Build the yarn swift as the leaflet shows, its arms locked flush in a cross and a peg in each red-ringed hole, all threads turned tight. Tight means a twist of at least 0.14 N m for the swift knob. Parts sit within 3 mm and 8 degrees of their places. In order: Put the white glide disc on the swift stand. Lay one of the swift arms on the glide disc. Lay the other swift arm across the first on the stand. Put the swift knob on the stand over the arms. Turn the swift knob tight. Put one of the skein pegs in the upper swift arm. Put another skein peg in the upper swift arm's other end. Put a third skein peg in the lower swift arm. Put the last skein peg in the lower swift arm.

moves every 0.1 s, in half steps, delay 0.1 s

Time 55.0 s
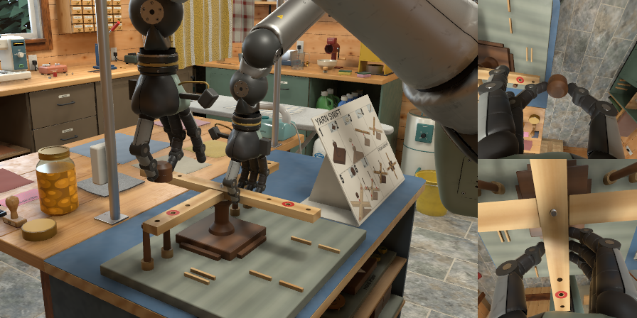C517 R504599498497600504555498583030t500475644i523523646m500523646r477523646e556486535 L469562434500600500452500412027t500524645i523421645m500479646r477421645e501474367

R503500500
R503502500
hold
hold
R502498499t500521492i500488496r500489497
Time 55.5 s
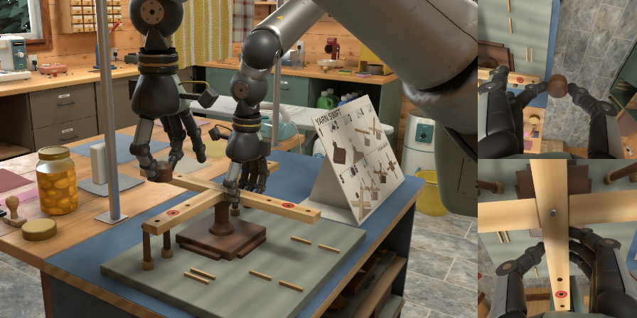C517 R504600498497600504555498583030t500475644i523523646m500523646r477523646e556486535 L469562434500600500452500412027t500524645i523421645m500479646r477421645e501474367

Rt500510497i500494499m500494499r500494499
Rt500499500i500500501m500500501r500500501
Ri500501500m500501500r500501500
hold
R503498500t500499500i500501499m500501499r500501499
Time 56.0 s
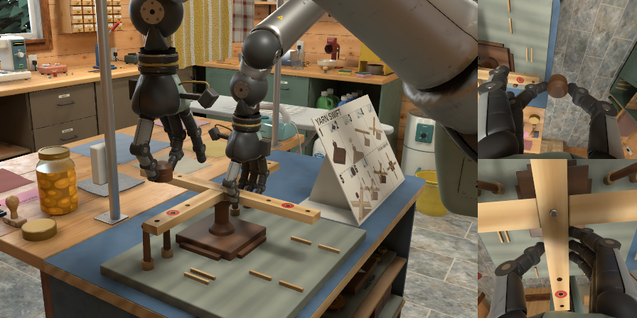C517 R504599498497600504556498583034t500473645i523524647m500524647r477524647e556486535 L469562434500600500452500412027t500524645i523421645m500479646r477421645e501474367

Ri500501500m500502500r500501500
Rt500495500i500505500m500506500r500506500
Rt500492500i500506500m500507500r500507500
Rt500493500i500506500
Rt500497500
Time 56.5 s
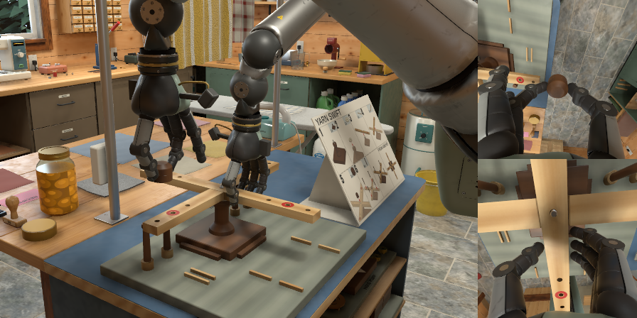C517 R504599498497600504555498583046t500467645i523530646m500531647r477530647e556486535 L469562434500600500452500412027t500524645i523421645m500479646r477421645e501474367

R503494500 L504498505500498500500
R503470500 L511502524500488500500
R504444505 L520508553500474500500
R511422527500498500500 L530514583500460500500
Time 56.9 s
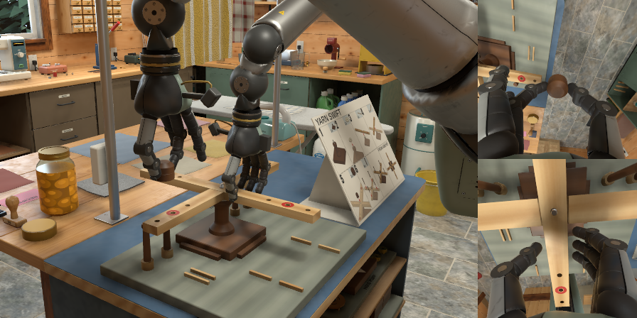C517 R503595498497600504555498583048t500466644i523531646m500532647r477532647e557485535 L470563438500600500458500409027t500524645i523421645m500479646r477421645e500474369

R518412557499496498500 L536518603500452500500
R524426585498492497500 L539520614500448500500e492518602
R529446604498492497500e566492553 L540520615500446500500e505510609
R530456613499492498500e564502554 L539520614500444500500e515510609
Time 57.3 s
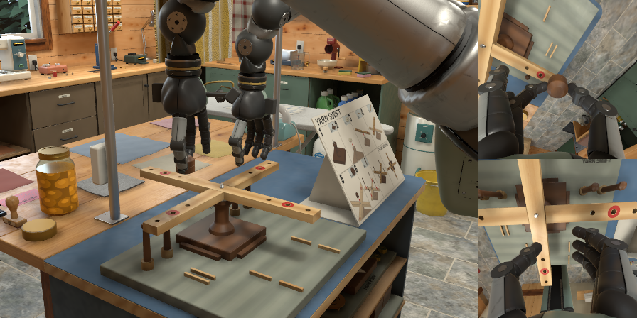C517 R507579512497600503552499586048t500466645i523531646m500532647r477532647e568477540 L477567460500600500493500400027t500524645i523421645m500479646r477421645e497477387

R530458613499490498500 L538520612501444502500e517522608
R530456608499490498500 L535522609503446500500e518534607
R527456605500492497500 L537526605502446499500e524540605
R528456602500492497500 L533538596502446499500e532538601
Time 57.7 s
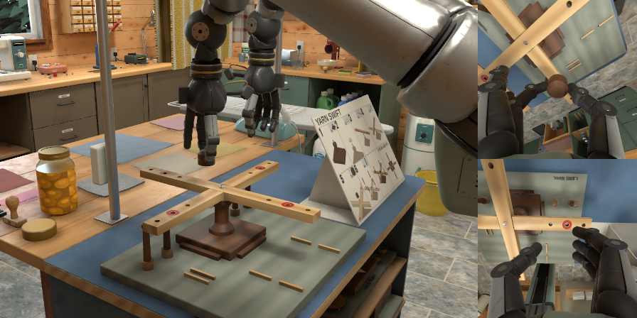C517 R513570536498600501546500589048t500466645i523531646m500532647r477532647e584476551 L485572485500600500534500406027t500524645i523421645m500479646r477421645e501481410

R526460596499492498500 L529548584501450502500e531544590
R521470574499494498500 L520544563501460502500e522548569
R515478549500496497500 L515534539503472500500e514538545
R508486524 L507520515503486500500
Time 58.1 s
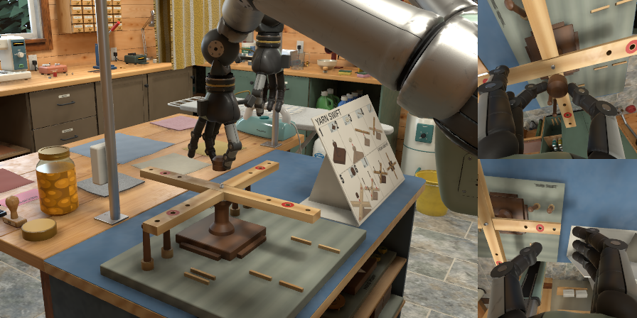C517 R518563556499600499541501591048t500466645i523531646m500532647r477532647e592474554 L490582502500600499563499422027t500524645i523421645m500479646r477421645e507490429

L502504499
hold
hold
R502498499
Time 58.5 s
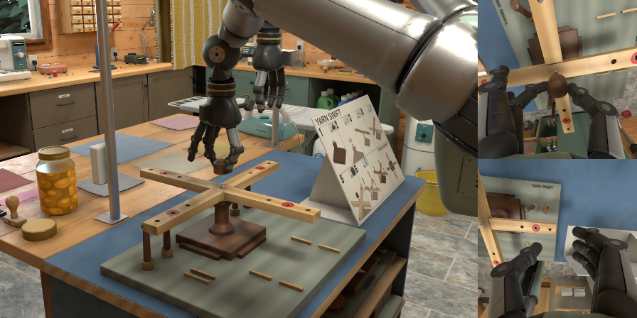C517 R518562557500600500541500591048t500466645i523531646m500532647r477532647e593474553 L491583503500600500566500425027t500524645i523421645m500479646r477421645e508492432

hold
Rt500498501i500504501m500502500r500504501
Rt500488504i500519503m500512503r500517502
Rt500476504i500541500m500526503r500543498
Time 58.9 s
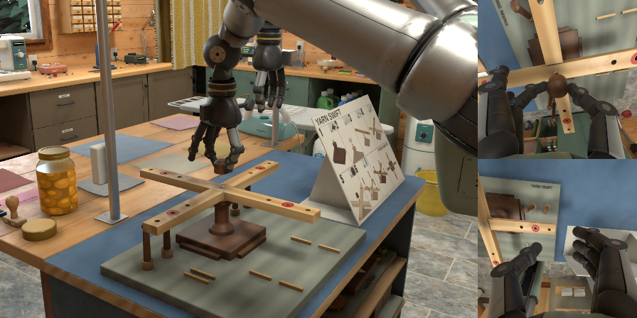C517 R518562558500600500541500591049t500465645i523533647m500533647r477533647e593474553 L491583504500600500566500424027t500524645i523421645m500479646r477421645e508492432

Rt500465501i500555490m500532501r500559488 L502498496
Rt500469498i500548485m500531497r500553482
Ri500529487r500533483
Rt500489497i500517489r500515489
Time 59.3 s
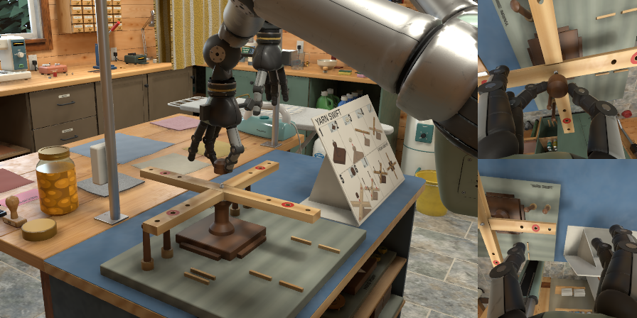C517 R518562558500600500541500591116t500433648i523589639m500567648r477593637e593474553 L491583504500600500566500424027t500524645i523421645m500479646r477421645e508492432

Rt500492497i500510492m500504499
Rt500495499i500507494
Rt500501499m500496500 L502506499
Rt500507500m500492500 L503520500
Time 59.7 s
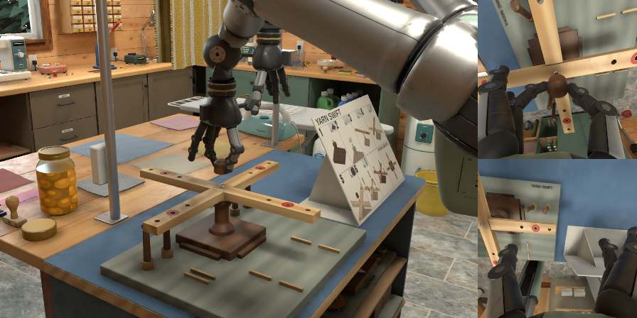C517 R518562558500600500541500591126t500424645i523601630m500574646r477602630e593474553 L491583504500600500566500424027t500524645i523421645m500479646r477421645e508492432

Rt500511500m500489500 L504530502
Rt500510499m500489499 L503528500
Rt500509499m500489500 L502518499
Rt500508500m500489500 L502506496
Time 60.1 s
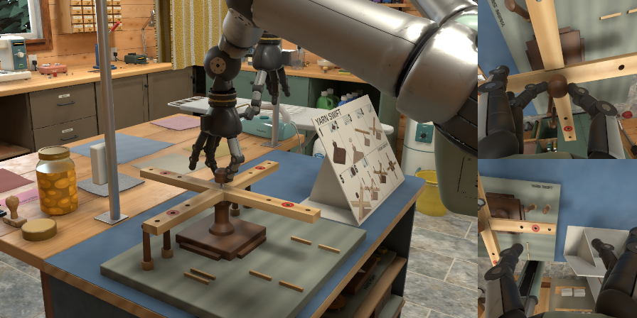C517 R518562558500600500541500591107t500436645i523602629m500561647r477602630e593474553 L491589505500600500566500425027t500524645i523421645m500479646r477421645e508496433

Rt500507500m500489500
Rt500506500m500489500
Rt500507500m500488500
Rt500508499m500488500
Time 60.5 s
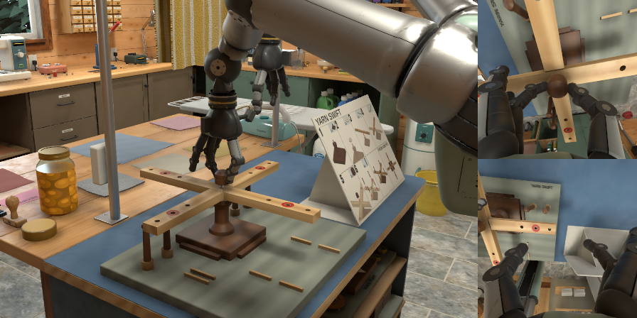C517 R518562558500600500541500591087t500443645i523602629m500548647r477602630e593474553 L491590505500600500566500424027t500524645i523421645m500479646r477421645e507497433

Rt500508499m500488500
R501498494t500509500m500488500 L499500496
Rt500509500m500488500
R501498494t500509500m500488500
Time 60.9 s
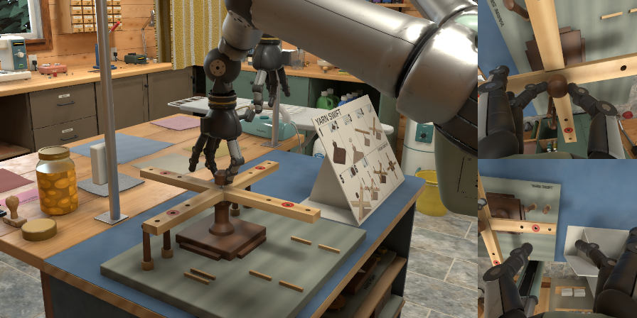C517 R518562558500600500541500591062t500453645i523602629m500533647r477602630e593474553 L491590505500600500566500424027t500524645i523421645m500479646r477421645e507497433

Rt500509500m500489500
Rt500509500m500495500 L502498496
Rt500510500m500496500
Rt500512500
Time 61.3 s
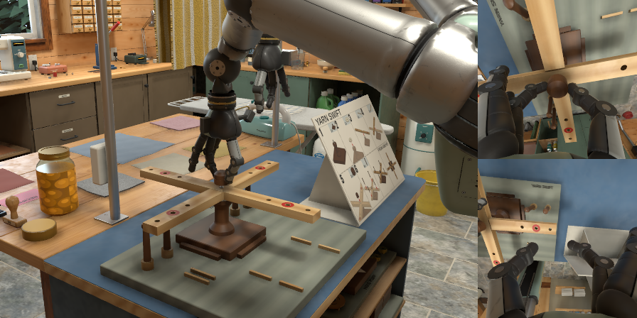C517 R518562557500600500541500591045t500461645i523602629m500524647r477602630e593474553 L491590504500600500566500424027t500524645i523421645m500479646r477421645e507497433

Rt500512500
Rt500506500m500498500
Rt500506499i500498502m500489497r500499501
Rt500502500i500501500m500501500r500501499 L500500497
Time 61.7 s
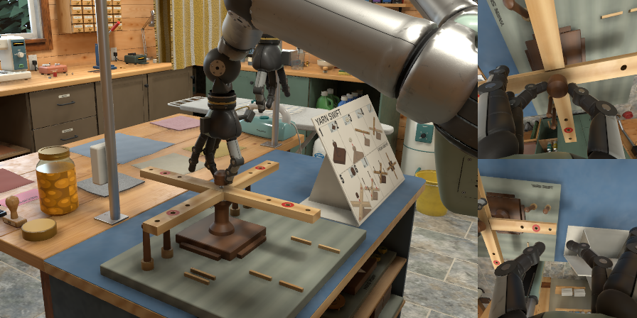C517 R518562557500600500541500591032t500471645i523602629m500521647r477602630e593474553 L491590504500600500566500424027t500524645i523421645m500479646r477421645e507497433

Rt500505500m500502500 L500502497
Rt500503500r500501499 L502506496
Rt500503500 L502508496
L502508496
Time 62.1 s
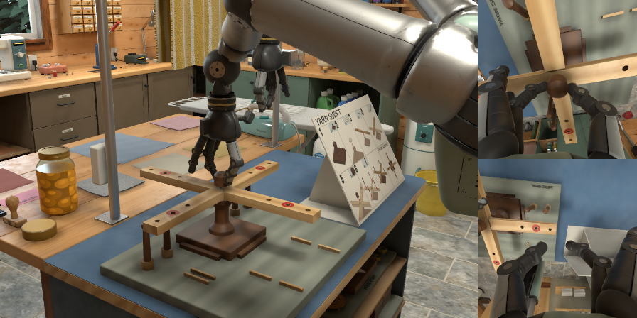C517 R518562558500600500541500591028t500475645i523602630m500521646r477601630e593474553 L491591505500600500565500424027t500524645i523421645m500479646r477421645e507498433

L501506494
L502498496
hold
hold
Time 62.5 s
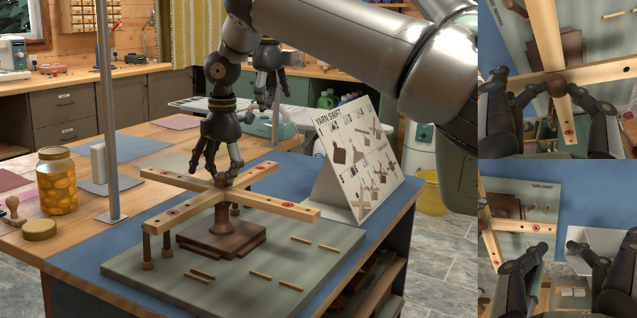C517 R518562557500600500541500591028t500476645i523602630m500522646r477601630e593474553 L491591505500600500566501424027t500524645i523421645m500479646r477421645e507498433

hold
L501498494
hold
L501498494500506500500
L501498494500524500500
L501498494500550500500
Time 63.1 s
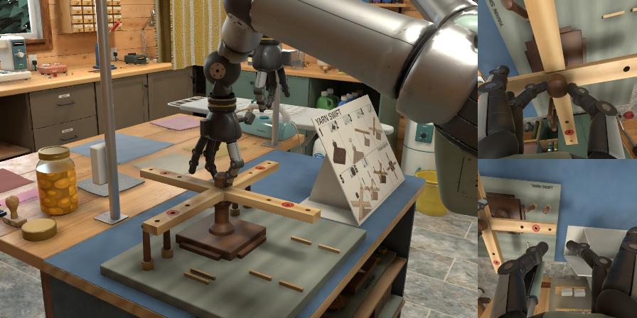C517 R518562558500600500541500591028t500476645i523602630m500522646r477601630e593474553 L491591505500600500564500423027t500524645i523421645m500479646r477421645e507498433

L502498493500580500500
L502500493500602500500e518476507
L502500493500610500500
L501498492500610500500e508496507
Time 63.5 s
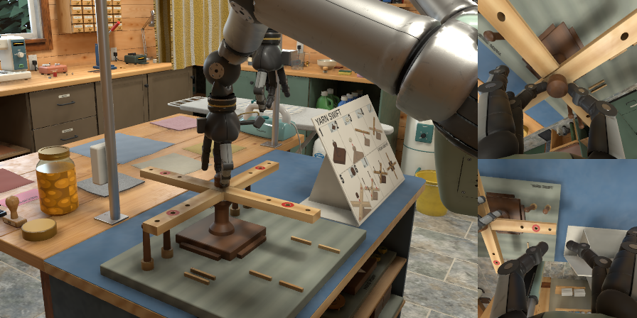C517 R518562558500600500541500591028t500476645i523602630m500522646r477601630e593474553 L491591505500600501515501401027t500523645i523421645m500478646r477421645e509494433

L501500492501610502500e501504504
L501500494501610502500e501506504
L501498494498612501500e504508509
L501500494498612501500e503508508
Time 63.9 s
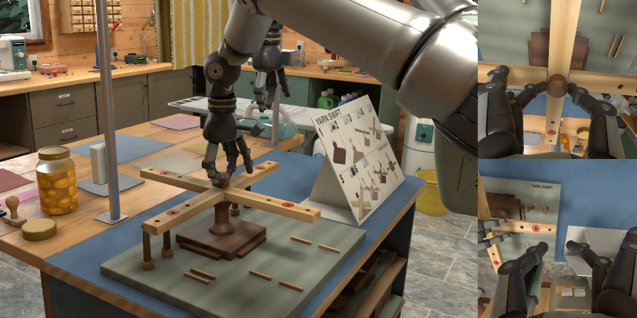C517 R518562558500600500541500591028t500476645i523602630m500522646r477601630e593474553 L491591505500600501438501422027t500523645i523421645m500478646r477421645e510492433

L502500493500612500500e501506504
L501500492500612500500e502502503
L500500493501610502500e505500506
L502500493500610503500e505502506
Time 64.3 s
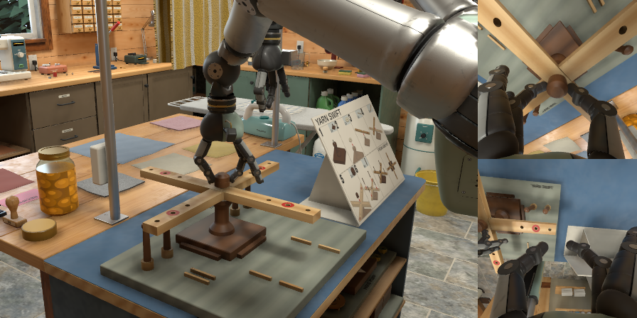C517 R518562558500600500541500591028t500476645i523602630m500522646r477601630e593474553 L491591505500600501400500493027t500523645i523421645m500478646r477421645e510492433

L501500492500612503500e503506508
L500500493500612500500e502506506
L500500493500612500500e502506506
L500500493501612502500e500506507
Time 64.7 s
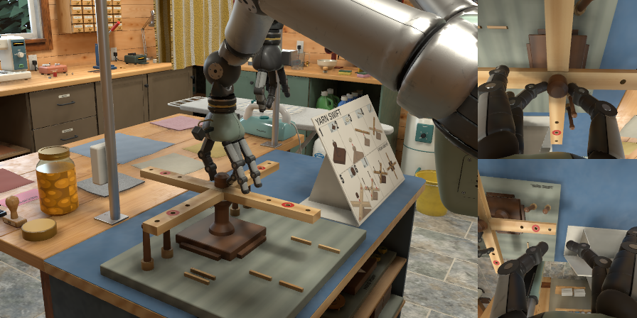C517 R518562558500600500541500591028t500476645i523602630m500522646r477601630e593474553 L491591505500600501434500576027t500524645i523421645m500479646r477421645e510492433

L501500494501612502500e502504506
L501500494501610502500e500508507
L501500494500610503500e502508506
L501500494500612503500e502506506
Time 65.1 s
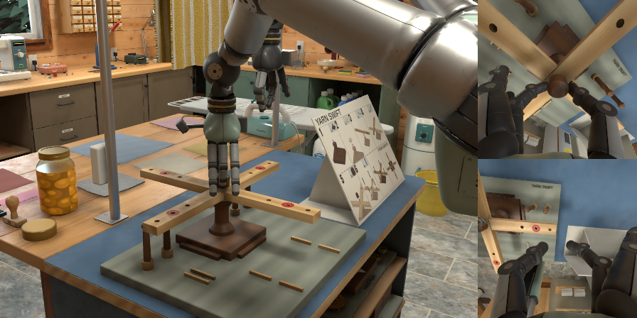C517 R518562557500600500541500591028t500476645i523602630m500522646r477601630e592474553 L491591504500600501501499600027t500524645i523421645m500479646r477421645e510492433

L501500494500610500500e502504506
L501500494500610500500e502506506
L501500494500612500500e502508506
L501500494500612500500
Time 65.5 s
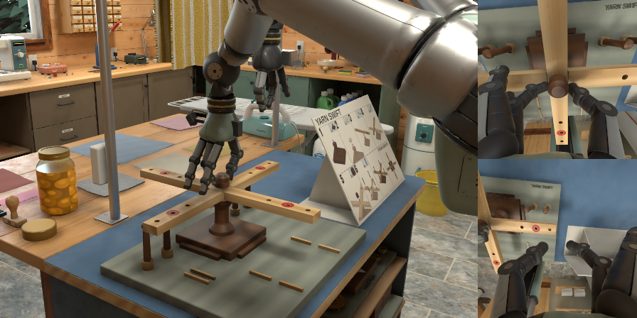C517 R518562558500600500541500591028t500476645i523602630m500522646r477601630e593474553 L491591505500600500574500568027t500525645i523421645m500480646r477421645e510492434

L502500496500612500500
L502500493501596502500
L502500493501552502500
L502500493500516500500
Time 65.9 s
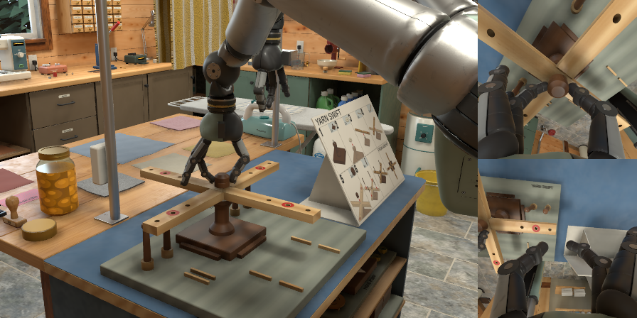C517 R518562558500600500541500591028t500476645i523602630m500522646r477601630e593474553 L491591505499600501600501491027t500524645i523421645m500479646r477421645e513488434

hold
hold
L502498496
hold
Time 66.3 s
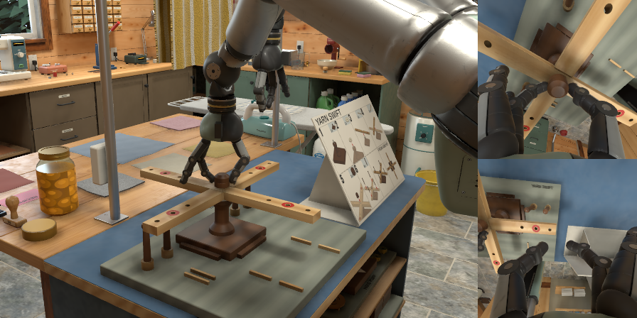C517 R518562558500600500541500591028t500476645i523602630m500522646r477601630e593474553 L491591505500600501599500488027t500524645i523421645m500479646r477421645e514488434

hold
hold
L502498496
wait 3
L501498494500496500500t500487496i500499499m500518493r500499499
L500500493500492500500t500495499i500499500m500507498r500499500
L501500492500482500500t500501500i500500501m500500501r500500501
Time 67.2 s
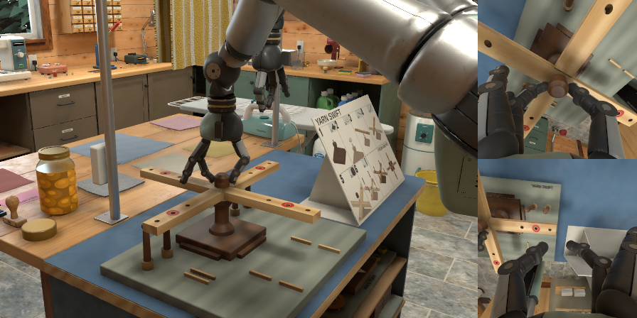C517 R518562557500600500541500591028t500476645i523602630m500522646r477601630e593474553 L491591505500600500599500489027t500524645i523421645m500479646r477421645e514488435

L500500493500468500500i500501500m500499500r500501500
L501500494500436500500t500501500
L500500497502402499500t500501500i500500499m500500499r500500499
L500498497502386499500t500502500i500499499m500498500r500499499
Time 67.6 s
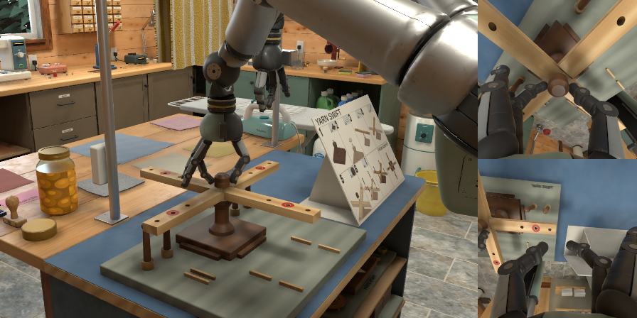C517 R518562557500600500541500591028t500476645i523602630m500522646r477601630e593474553 L491592504500600500599500517031t500526645i523422646m500477647r477422646e512490434

L500498497500382500500t500503500i500499500m500497500r500499500
L503498498500384500500
L503498498500384500500t500502499
L502498496500384500500t500500499i500493496r500493496
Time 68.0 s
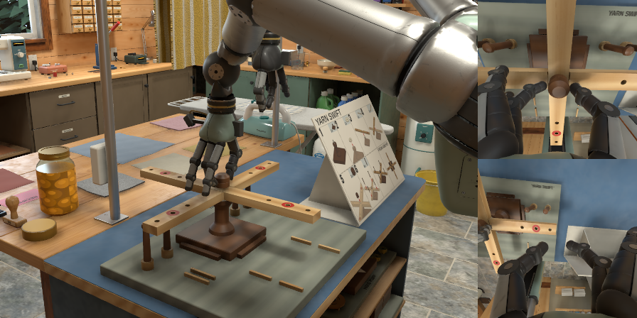C517 R518562557500600500541500591028t500476645i523602630m500522646r477601630e593474553 L491592504500600501551500586036t500529645i523420645m500475646r477420645e507496433

L502498496499384498500t500499500i500488493m500499500r500488493
L502498496499386498500i500487492m500499500r500487492e499516506
L503498498500388500500i500487492r500487492e505502506
L503498498500386500500i500490492m500499500r500490492e505500506
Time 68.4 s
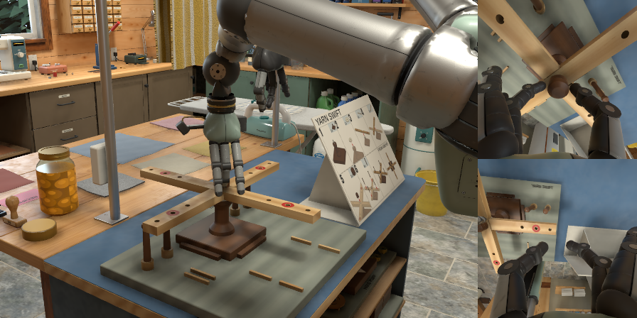C517 R518562557500600500541500591028t500476645i523602630m500522646r477601630e593474553 L491592504500600500468500595037t500529645i523411639m500474646r477411639e505501433

L503498498500382500500i500491493r500491493e502506503
L503498498502382499500i500496497r500496497e503504508
L502500496502384499500i500497497r500497497e504502509
L500498497499384498500i500496496r500496496e506504508
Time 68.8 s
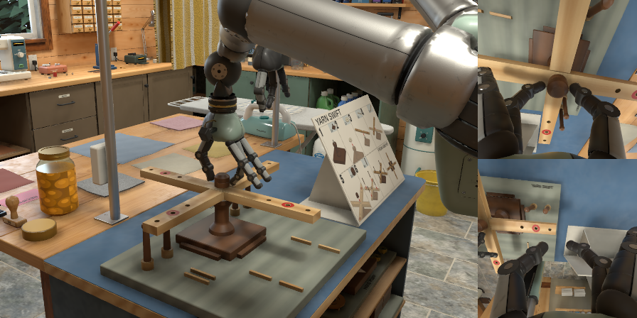C517 R518562557500600500541500591028t500476645i523602630m500522646r477601630e593474553 L491592504500600501403499526038t500529645i523401632m500473647r477401632e505501433

L502498496499384498500i500497497r500497497e506502508
L503498498500384500500e504504505
L503498498500386500500e504504505
L500500497502384499500e503504508
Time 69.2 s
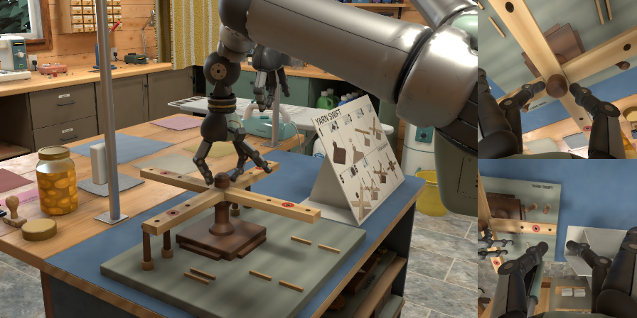C517 R518562557500600500541500591028t500476645i523602630m500522646r477601630e593474553 L491592504499600500418500443038t500529645i523398629m500473647r477398629e506501433

L500498497502382499500e503502508
L500498497500382500500e502504503
L502498496500384500500e504502505
L502498496502384499500e501504504
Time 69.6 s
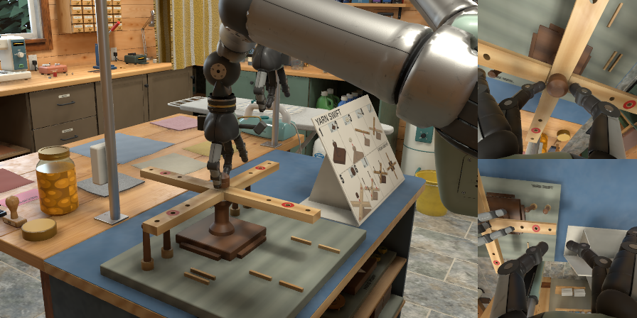C517 R518562557500600500541500591028t500476645i523602630m500522646r477601630e593474553 L491592505500600500481500402038t500529645i523398629m500473647r477398629e506501433

L502498496502384499500e502504506
L501500494502382499500e499510506
L499498496500390500500
L499498496500428500500
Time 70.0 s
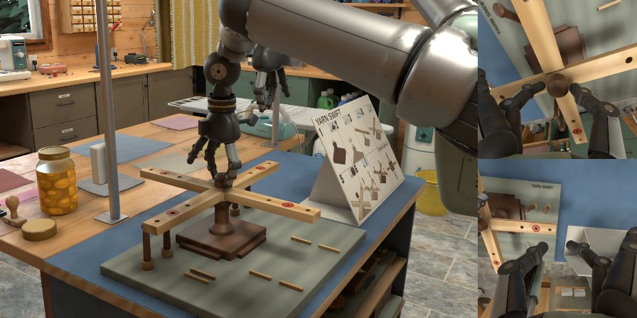C517 R518562557500600500541500591028t500476645i523602630m500522646r477601630e593474553 L491592505500600500564501423038t500529645i523398629m500473647r477398629e505502433

L502498496502472499500
hold
hold
L502498496500508500500t500498500m500501500
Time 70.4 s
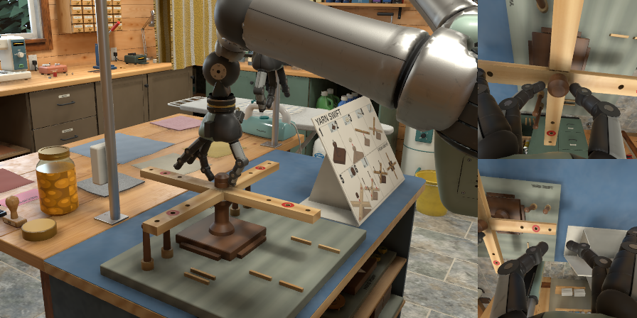C517 R518562557500600500541500591028t500476645i523602630m500522646r477601630e593474553 L490592504500600501585500447038t500529645i523398629m500473647r477398629e504504432

L500498497500514500500t500495500m500505500
L500498497500524500500t500495500e509492508
L502498496500538500500t500499500m500501500
L502500496501568502500t500495498i500502502m500505498r500502502
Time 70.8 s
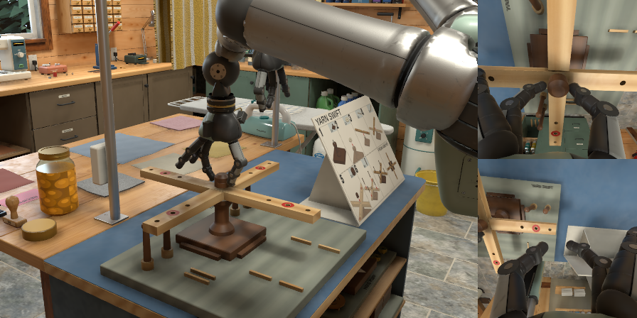C517 R518562557500600500541500591028t500476645i523602630m500522646r477601630e593474553 L490592504500600500579500439032t500526645i523398629m500476647r477398629e505503433

L502500496501598502500t500492497i500506505m500511496r500506505
L502498496498610501500t500490497m500514496e520472510
L503498498498612501500t500490497i500506505m500515495r500506505
L505498496500614500500t500490497i500506505m500516495r500506505
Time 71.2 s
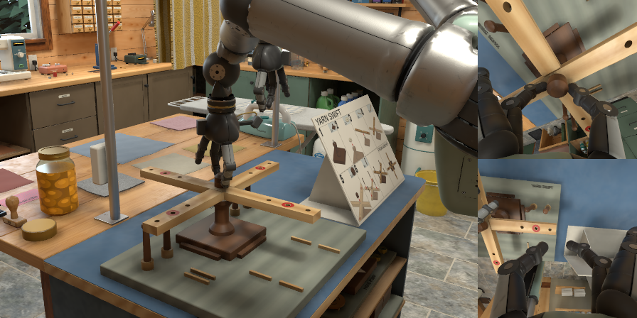C517 R518562557500600500541500591028t500476645i523602630m500522646r477601630e593474553 L490592505500600500526500403029t500525644i523402633m500478646r477402633e507498433

L504498495502614499500t500488497i500507505m500517495r500507505
L502498493500614500500i500507505r500507505
L502498493501614502500t500489497i500507504m500516495r500507504
L505498494501614502500t500490497i500507504m500516495r500507504e509492506
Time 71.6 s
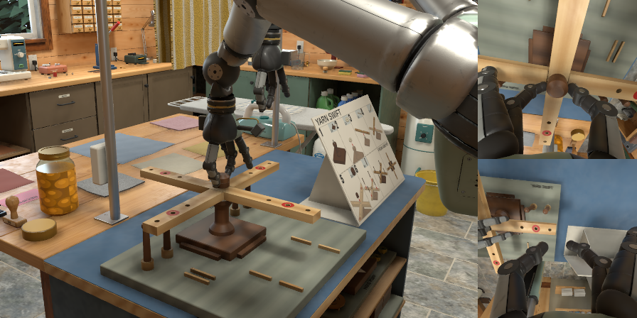C517 R518562558500600500541500591028t500476645i523602630m500522646r477601630e593474553 L491592505500600500444500417028t500524644i523409638m500478646r477409638e510492434

L505498494500614500500t500491497i500507504m500515495r500507504e504504505
L502500493500612500500t500492498i500507504m500513496r500507504e501506504
L502500493501614502500i500506503e501504504
L502500493501614502500t500493498m500512496r500504502e501504504
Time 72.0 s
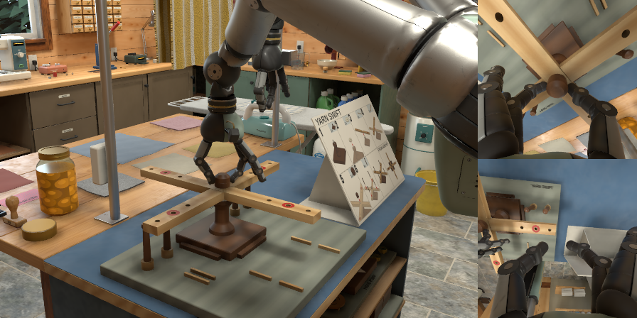C517 R518562558500600500541500591028t500476645i523602630m500522646r477601630e593474553 L491592505500600501400500498029t500524645i523418643m500478646r477418643e511490434

L501498492500614500500e502506506
L501498492498614501500i500502501m500511497e504504505
L500500493500614503500r500501500e504504505
L500500493501614502500t500491498m500511497r500501500e501504504
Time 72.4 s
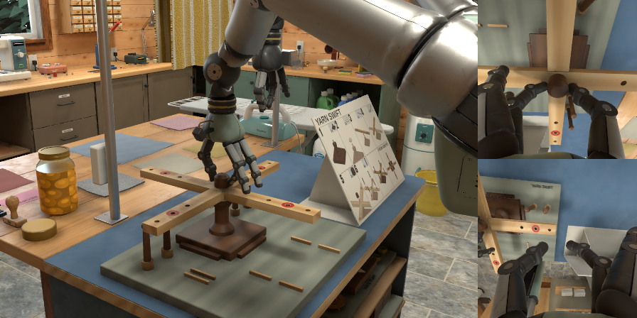C517 R518562558500600500541500591028t500476645i523602630m500522646r477601630e593474553 L491592505500600500426500567029t500525645i523421645m500478646r477420645e512490434

L500498493500614500500i500501500r500502500e498506501
L498498494500614500500e499508506
L498500494501614502500e499508506
L498500494501614502500t500492497m500509497e501506504
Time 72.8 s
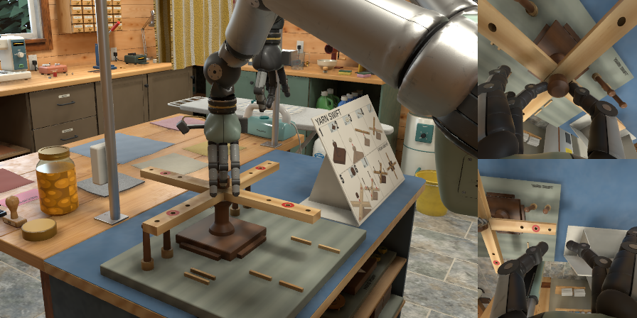C517 R518562557500600500541500591028t500476645i523602630m500522646r477601630e593474553 L491592504500600500502500600029t500525645i523423645m500479646r477423645e511490434

L498498494501612502500e502506506
L499500496501614502500t500492498m500508498e500508507
L499500496501612502500
L499498496500614500500t500491498m500510497
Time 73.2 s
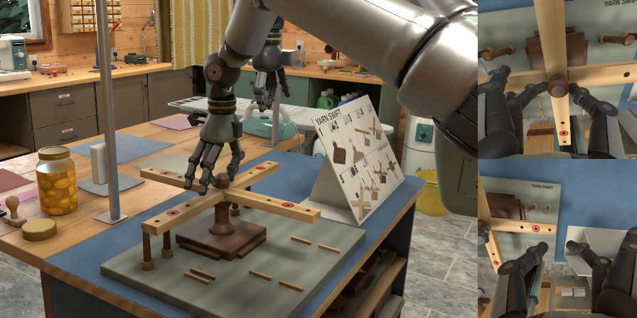C517 R518562557500600500541500591028t500476645i523602630m500522646r477601630e593474553 L491592504500600500577500564029t500525645i523422645m500479646r477423645e511490434

L499498496498608501500t500490497e520488513
L500500497500566500500
L499500496500524500500t500491497
hold
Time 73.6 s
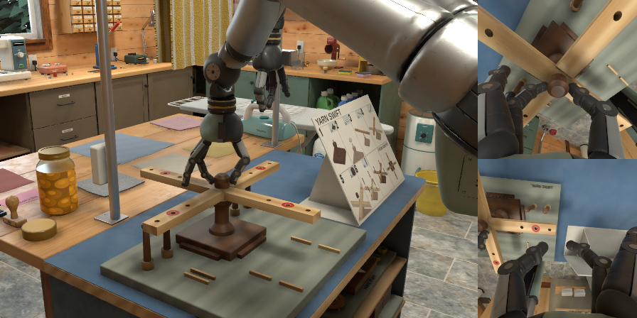C517 R518562558500600500541500591028t500476645i523602630m500522646r477601630e592474553 L491592504500600500600500497029t500525645i523422645m500478646r477423645e515487435

hold
L500498497501494502500t500494498m500508498
L500498497500490500500t500498499m500503499
L499498496502482499500t500501500m500499500
